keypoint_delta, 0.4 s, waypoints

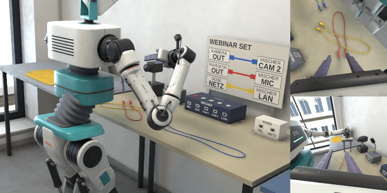R 45 324 1781, -53 24 81, 84 30 46, 52. L -70 555 2115, 11 91 -39, -97 0 -25, 62. Base. Camera 641, 1 27 96, 100 -4 0

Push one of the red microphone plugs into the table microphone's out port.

R494557551531529515491534475 L502525500539502512463502493 B500500500
